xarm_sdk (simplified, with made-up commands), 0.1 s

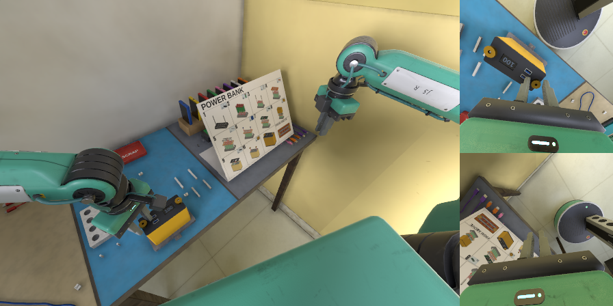R 437 -438 212, 0 0 -100, -99 14 0, 11. L 368 124 111, 0 0 -100, -77 64 0, 27. Base. Camera 129 -28 559, 65 -23 -73, -33 -94 0
right.set_servo_cartesian([437.1, -438.0, 212.2, 179.9, -0.1, -98.1])
right.set_gripper_position(87)
left.set_servo_cartesian([367.8, 124.1, 111.0, -179.9, -0.2, -129.9])
left.set_gripper_position(207)
base.move(0.0, 0.0, 0.0)

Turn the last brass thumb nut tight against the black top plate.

right.set_servo_cartesian([437.1, -437.9, 212.3, 179.9, -0.2, -98.1])
left.set_servo_cartesian([368.3, 123.9, 110.9, -180.0, -0.1, -127.5])
base.move(-0.1, 0.1, 0.0)
